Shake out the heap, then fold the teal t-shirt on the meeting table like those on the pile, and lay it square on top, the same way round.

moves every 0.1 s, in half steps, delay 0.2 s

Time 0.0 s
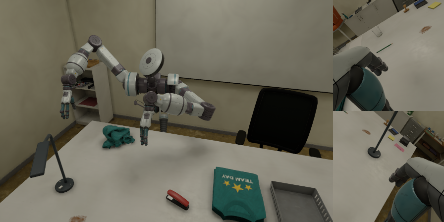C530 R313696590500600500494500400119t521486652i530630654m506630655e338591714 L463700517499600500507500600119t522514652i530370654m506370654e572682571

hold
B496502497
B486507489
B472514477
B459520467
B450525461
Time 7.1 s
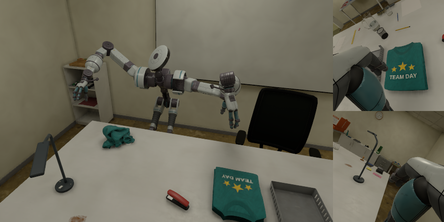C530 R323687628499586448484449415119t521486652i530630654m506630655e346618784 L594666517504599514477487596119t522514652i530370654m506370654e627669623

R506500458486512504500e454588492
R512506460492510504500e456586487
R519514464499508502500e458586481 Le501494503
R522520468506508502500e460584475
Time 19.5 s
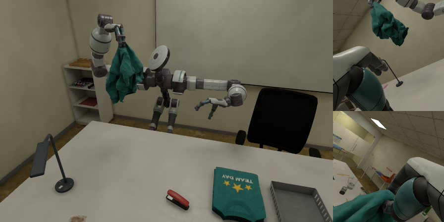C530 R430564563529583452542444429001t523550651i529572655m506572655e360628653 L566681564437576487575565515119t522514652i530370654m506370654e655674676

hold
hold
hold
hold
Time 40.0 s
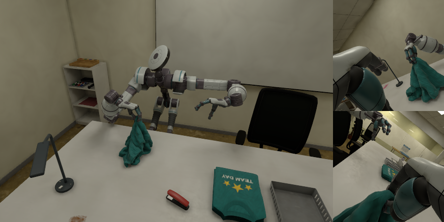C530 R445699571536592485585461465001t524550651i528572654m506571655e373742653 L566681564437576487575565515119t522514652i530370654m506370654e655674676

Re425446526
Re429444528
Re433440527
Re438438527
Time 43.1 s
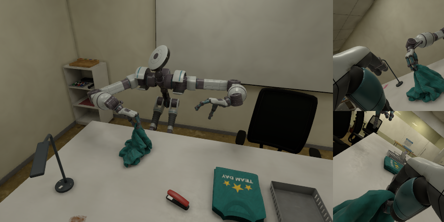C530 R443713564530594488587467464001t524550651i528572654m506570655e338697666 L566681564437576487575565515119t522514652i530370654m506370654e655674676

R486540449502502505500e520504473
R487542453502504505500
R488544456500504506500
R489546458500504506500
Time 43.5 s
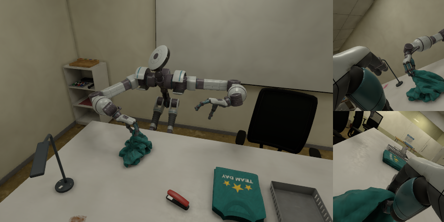C530 R440722553527596489588470463001t524550651i528572654m506570655e343700660 L566681564437576487575565515119t522514652i530370654m506370654e655674676

R489548458501506504500
R489548460501506504500
R488550462502504505500e519508481
R491550465502502507500e521504478
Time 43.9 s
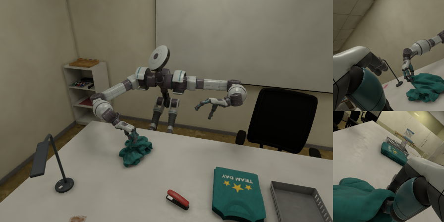C530 R438731544524596489587474459001t524550651i528571654m506570655e347703655 L566681564437576487575565515119t522514652i530370654m506370654e655674676

R492550468502500507500e523506478
R494544475502500507500
R496532482
R497518490
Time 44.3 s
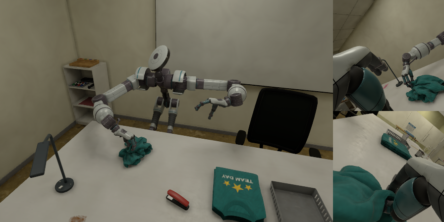C530 R436743536520598491588479458001t524550651i528571654m506570655e353705650 L566681564437576487575565515119t522514652i530370654m506370654e655674676

R499506496499500502500
hold
hold
hold
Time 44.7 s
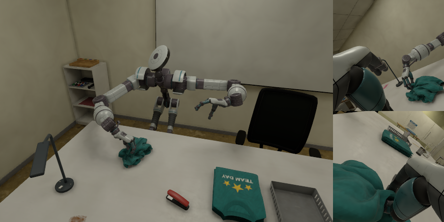C530 R435745535518598491588480458001t524550651i528571654m506570655e354706649 L566681564437576487575565515119t522514652i530370654m506370654e655674676

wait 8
Rt501525489i501479492m501490495
Rt499509496i501493497m500501498
Rt498485501i500512500m500515500
Rt497474502i499520500m500521500
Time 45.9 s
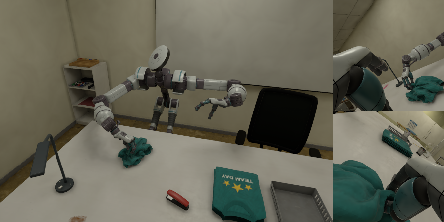C530 R436745535518598491588480458001t525549651i531571655m506571655e354706649 L566681564437576487575565515119t522514652i530370654m506370654e655674676

Rt497471502i500523500
Rt498476500i500513500m500510500
Rt499485499
Rt500494500
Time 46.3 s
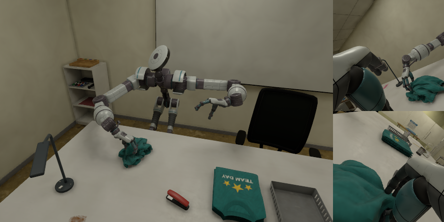C530 R436745535518598491588480458046t521525653i530592654m506591655e354706649 L566681564437576487575565515119t522514652i530370654m506370654e655674676

Rt501504501i500499500
Rt501508501m500499500
Rt501513500i500496500m500497500
Rt501515498i500493499m500496499
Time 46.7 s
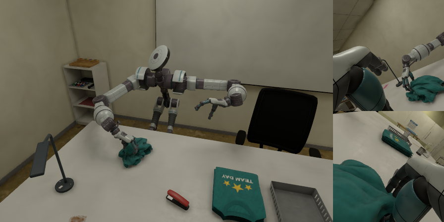C530 R436745535518598491588480458055t521518653i530593654m506593655e354706649 L566681564437576487575565515119t522514652i530370654m506370654e655674676

Rt501513498i500492499m500495499
Rt500506499i500496499
Rt500501500i500499500m500497500
Rt499499501
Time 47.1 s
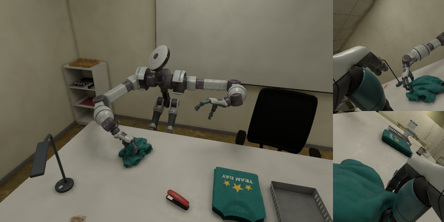C530 R436745535518598491588480458033t522533652i530586653m506588654e354706649 L566681564437576487575565515119t522514652i530370654m506370654e655674676

Rt499498501
Ri500500501
R497488501t500498501i500501501 L496502501501498496500t500499500i500501500m500501500
R497470501500502500500t500498500 L486508504502498494500t500499500i500501500
R494444504500504500500t500495500i500504500m500504501 L474512508503496491500t500498501i500503501m500503500
R491424507500504500500t500496500e484460503 L465518509503492484500t500497501m500501500
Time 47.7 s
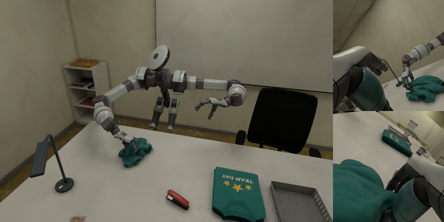C530 R435744535518598491588480458035t521531653i530587654m506586654e354705649 L566682564437577487575564515119t522513652i530371654m506370654e655674676

R487416512500504500500t500496500e481454506 L460520511504490482500i500503501m500503500
R485422514500504500500t500499500i501500500m500501500 L459522513504490482500t500494501i500503500m500501500
R484438516502506501500t500497500i500502500m500503500 L460520511503490484500t500488503i500507502m500503501
R483458517502508501500t500499500i500501500m500502500 L462520512505490485500t500498500i500501500m500503500
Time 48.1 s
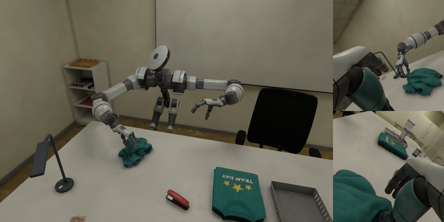C530 R434730536518598491587480455043t521527653i530590654m506590655e351698650 L560685565446583486580556521117t522511653i530374655m506372654e655674676

R482474521504514501500t500496500i500503500m500503500 L462520510507490486500t500501500m500501500
R483480524504518501500t500499500i500501500m500501500 L464520511507488487500t500497501i500504501m500502500
R481482529503520503500t500496500i500503500m500503500 L464520513506488489500t500503499i500499499m500501500
R479484535503520503500t500499500i500501500m500501500 L464520513506488489500t500499499i500502499m500504500
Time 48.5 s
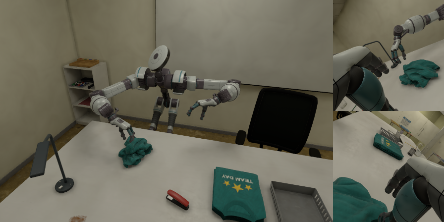C530 R430720541516598491583482448048t521524653i530592654m506593655e345692655 L551691568458590487584544530109t522506654i530377655m506375655e654673674

R475484540505522504500t500496500i500503500m500503500e463472544 L464520513506488489500m500504500
R476486543506522502500t501500500i500501500m500501500e465472545 L464520513506488489500m500500499
R474488548506520502500t500497500i500503500m500503500e466476547 L466518513506488489500t500491501i500506501m500504500
R473488552503520503500t501500500i500501500m500501500 L466520511506488489500t500499500i500502500m500502500
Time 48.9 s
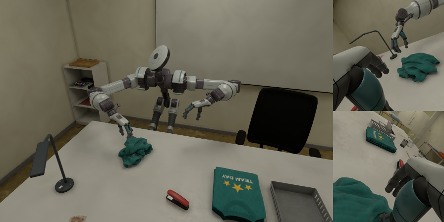C530 R426717547512599491576485437052t521522653i530594654m506595655e340689661 L545695570465593487585537538105t522504654i530380655m506379655e654673673

R471490558503520503500t500496500i500503500m500503500 L466520511506488489500t500498500i500503500m500505501
R472490562505522504500t500499500i500501500m500501500 L466520513506488489500t500497500i500502500m500502500
R470490568506522502500t500496500i500503500m500503500 L466518513506488489500t500501500i500500499
R468490572506520502500t500499500i500501500m500501500 L466518511506488489500t500501500i500501500
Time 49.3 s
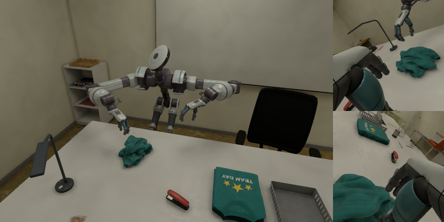C530 R420714558509599492566488426056t522520653i530596654m506597655e333685672 L538699573473596489583529547098t522501654i530383655m506382655e653674669

R465492575505520504500t500497500i500503500m500503500e466482573 L468518512507488487500t500493501i500505501m500503500
R464492578505520504500t500500501i499500500m500501500e470480572 L468518512507488487500t500501499i500503500m500502500
R464494583506520502500t500497500i500503500m500503500e473482577 L468518512506486489500t500499499i500503500m500504500
R463494587506520502500t500499500i500500501m500501500 L467518514506486489500t500500499m500503500
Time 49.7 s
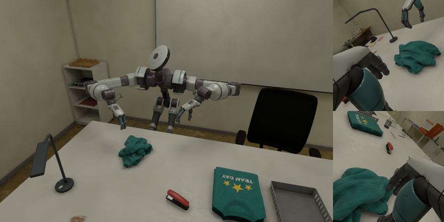C530 R413713572506600494554492416061t521517653i530599654m506599655e326681685 L532703576482598492581520556095t522499654i530385655m506383655e651676663

R461496592505522504500t500496500i500504500m500503500 L469518515506488489500t500496500i500501500m500504500
R460498596505522504500t500499500i500501500m500501500 L470518513507488487500t500493501i500505500
R456498599506520502500t500497500i500503500m500503500 L472516513507488487500t500485501i500510500m500505500e480504455
R456498601506520502500t500499500i501500500m500500499 L470516513506488489500t500498500i500501500m500502500
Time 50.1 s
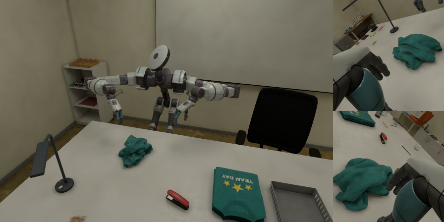C530 R405712590503600496540495409066t521515653i530601655m506602655e320679703 L525707578490599495576511564089t522497653i530388655m506388655e648678654

R461498592506518502500t500496500i500503500m500503500 L474514512505490491500t500500499i500501500m500502500
R470498574506514502500t500494500i500506500m500505500 L481512510505492491500t500505499i500496500
R482500545506508502500 L490508505
R492500516i500503500
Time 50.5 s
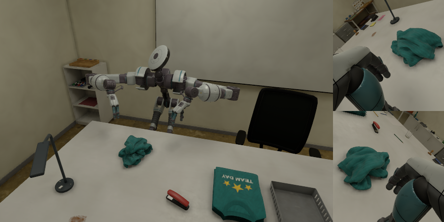C530 R396711611501600498526498403070t521512653i530603655m506603654e317677725 L520710581498600499571502570078t522490654i530393655m506391655e643679646

R499500502
L500500500
hold
hold
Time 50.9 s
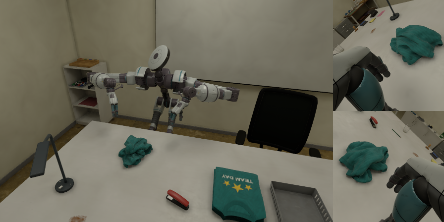C530 R393711617500600500523500403080t521507653i530608655m506608655e316677731 L519711582500600500570500572080t522492653i530391655m506391655e642679643

R504502489500496500500i500501500 L486502493500498500500i500501500
R511506476500490500500t501504500i500498500m500499500 L471506486t500498500m500502500
R518514460500484500500t500501500i500499500 L453514477500496500500i500499500m500501500
R522518450500480500500t500503500e502502448 L444518474500494500500t500493500i500503500m500502500
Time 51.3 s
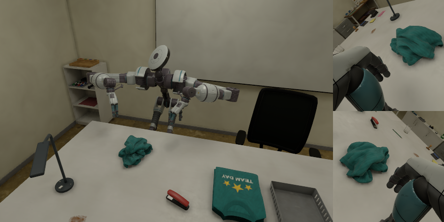C530 R394711616500600500524500403080t521507653i530608655m506608654e316677730 L517711581500600500569500572080t522492653i530392655m506392655e641680642

R524520449500478500500t500511500i500494500m500495500 L438520472500494500500t500498500i500502500m500502500e454510437
R523522453498478499500t500502500i500498500m500497500 L440522472498494499500t500497500i500501500
R524526456498478499500t500501500m500499500 L443524476498494499500t500490500i500506500m500505500
R522528457498478499500t500505500i500496500m500497500 L445528476t500498500i500502500m500503500
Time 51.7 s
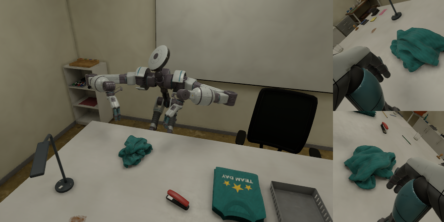C530 R399715606500600501538501408070t521514654i530604655m506605655e317678719 L505715576500600501567499575074t522488653i530394655m506394655e633682630

R522530457498478499500t500499500i500501500m501500500 L449530478500496500500i500504500m500503500
R520532461500478500500t500505500i500497500m500497500 L450532478500494500500t500498500m500502500
R522534463500478500500t500499500 L452532481497494501500t500501500i500501500
R521534465498478499500t500502500m500499500 L454534481497494501500t500499500i500503500m500503500
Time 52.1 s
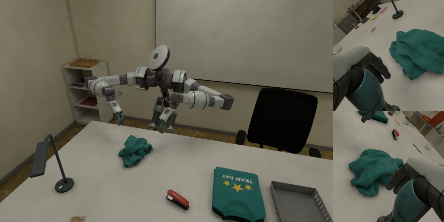C530 R403721597500600500553500415067t521516654i530603655m506603655e319681709 L494721571501600501564499577067t522484653i530397655m506398655e623686619

R520538467498478499500t501510499i500493499m500496499 L457538483498494499500t500497500
R518536466498478499500t500502500i500497500m500497500 L459538485500494500500t500499500i500501500
R520538469500476500500t500501500i500498500m500498500e515514459 L462538487t500499500i500503500m500502500e468514476
R518540473500478500500t500504500i500496500m500496500e514514460 L464540487499496502500t500497500i500504500
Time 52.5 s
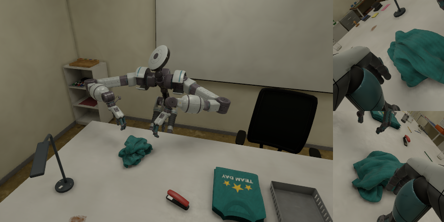C530 R408729589500600500567500426056t522522653i530597654m506600654e322686697 L484729567501600501560499580061t522481653i530400655m506401655e612691610

R518540474499478502500t500499500i500498500m500497500e513516464 L467540491497494501500t499500500i500501500
R517542476498478499500t500502500i500498500m500499500e515520465 L467542492498494499500i500501500
R517544476498482499500t500498500m500499500 L469544491498494499500t500496499i500504499m500503499
R519550477500488500500m500499500 L469548491t500499500i500502500m500502500
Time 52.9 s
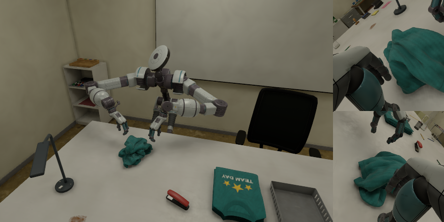C530 R412736584500600500577500437053t522522653i530595655m506597654e324688691 L478737565500600500557500582058t522481653i530403655m506402655e607694606

R517554481500490500500m500498500 L473554493500498500500t500498500i500502500
R517558483500490500500i500499500 L477558494500498500500t500494500i500504500m500502500
R508560488500490500500t500502500i500498500 L484560497499496502500t500501500i500501500m499500500e485528499
R506558494500492500500t500501500i500499500m500499500 L492558499t500501500m500501500e492526504
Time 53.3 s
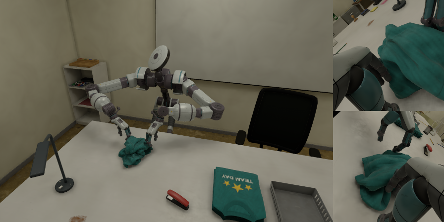C530 R415747580500600500583500445053t522521653i530595655m506595654e327693684 L472747563501600500555499583054t521479653i529405655m506404655e601700603

R503548499 L498548499m500501500e499518504
R502536501 L500536500
R500518500 L500518500
Li501499500
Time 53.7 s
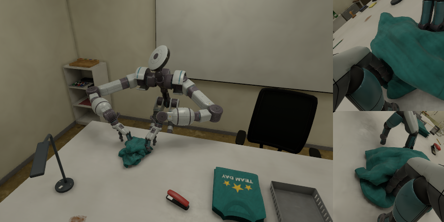C530 R417758578500600500586500448051t522522653i530594655m506594654e329699682 L470758563500600500554500584052t521478653i529406655m506405654e599705603

R498504499i500501500 L502508501501500498500
hold
L500506500
hold
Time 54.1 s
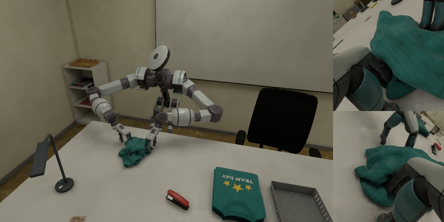C530 R417759578501600500586499448051t522522653i530594654m506594654e329700682 L470759562500600499554501584052t521479653i530406654m506406654e599706604

Li500498500
Rm500500501 Li500498501
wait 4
Li500498500
Rm500501500
hold
Rm499501499
hold
hold
Ri500499501
Li500498500
Rm501500500
hold
Rm501499501 Li501498501
Ri500500499 L499500502503502499500
L498484506503508497500
L493478508503512497500
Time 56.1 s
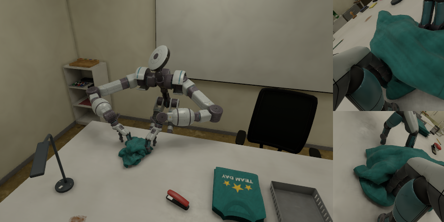C530 R416759578501600500585499448051t522522653i530594655m506595655e329700682 L470759562500600499554501584053t521479653i530406655m506406654e599706604

L488484511501514498500
L486504510500512500500
L492526506
L499534502i499501499
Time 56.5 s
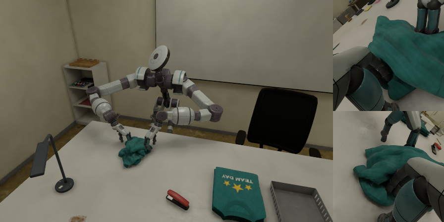C530 R416759578501600500585499448051t522522653i530594654m506594655e329700682 L469755564501600500560499580054t521479653i530404655m506406654e599704603

Ri500501500
Rm499500499 L502514501
L503514499503500497500i500501500
hold
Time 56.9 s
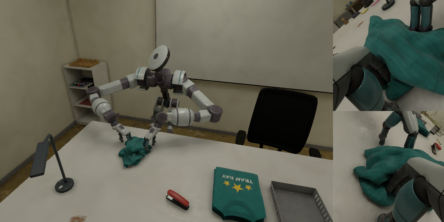C530 R416759578500600500585500448051t522522653i530594654m506594655e329700682 L467759565500600499562501578053t521479653i530404654m506406654e599706604

Rm500501500 L502512501i500501501
hold
Li500502501
hold
Rt500502500i500499500m500499500 Lt500498500m500502500
Rt500505500i500496500m500496500 Lt500495500i500505500m500505500
Li500506500
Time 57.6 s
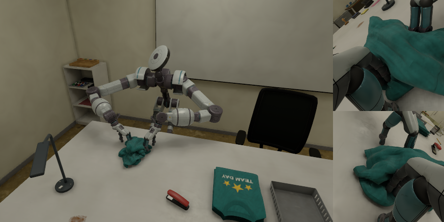C530 R416759578500600500585500448052t522522653i530594654m505594654e329700682 L467759565500600499562501578053t521478653i529405655m506406654e599706604

Rt500504500i500496500m500496501 Lt500496500m500505500
Rt499504500i500496500m500496501 Lt500496500i500506500m500505500
Ri500496500m500496500
Rt500499500i500499500m500499500 Lt500501500i501501500m499500500
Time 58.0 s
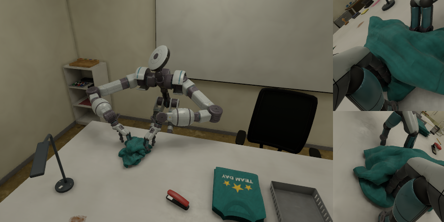C530 R416759578500600500585500448042t522527653i530590654m505590654e329700682 L467759565500600499562501578043t522474653i529409655m506412654e599706604

Rt501506498i500496499m500497499 Lt500494499i500505499m500502499
Rt500501500i500499500m500498500 Lt500499500i500502500m500501500
Rt500502500m500499500 Lt500499500i500501500m500501500
Rt500507499i500496500m500498500 Lt500493499i500506500m500503500
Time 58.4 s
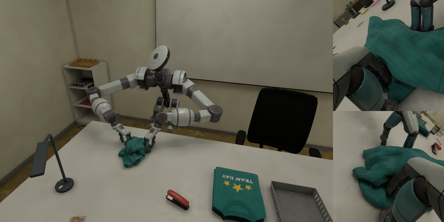C530 R416759578500600500585500448035t522531653i530587654m506586654e329700682 L467759565500600500562501578036t522470653i529412654m506414654e599706604

Rt500499500i500500501m501500500 Lt501487498i500509499m500505499
Rt500503500i500498500m500499500 Lt501485497i500511498m500506499
Rt501512497i500492498m500495499 Lt502476492i500517495m500510497
Rt502526492i500483495m500490497 Lt502475491i500518495m500510497
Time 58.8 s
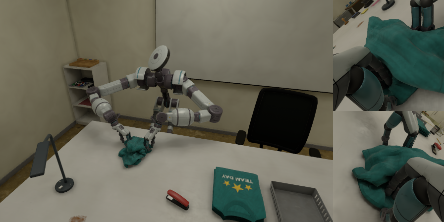C530 R416759578500600500585500448031t522534652i530585655m506585654e329700682 L467759565500600500562500578023t522461652i529418654m506419654e599706604

Rt503530490i500480494m500489497 Lm500509497
Rm500491497 Lt502487495i500513496m500506499
Rt502514495i500489497m500493499 Lt502486495i500514496m500505500
Rt502515494i499487496m501494499 Lt502485494i500516495m501504500
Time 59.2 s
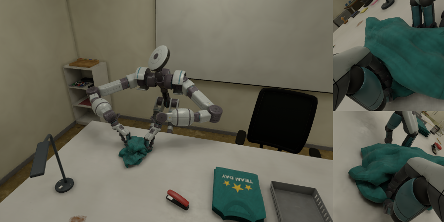C530 R416759578500600500585500448000t523553648i530573651m506575652e329700682 L467759565500600500562500578000t522446647i530427652m506430650e599706603

Rt502516493i499486495m501493498 Lt502484494i499517495m501504500
Rt502518493i499484495m500492498 Lt503483493i499518494m500504499
Lt503482493i499519493m500504499
Rt502519493i500483494m500492498 Lt503481492i500520493m500504499
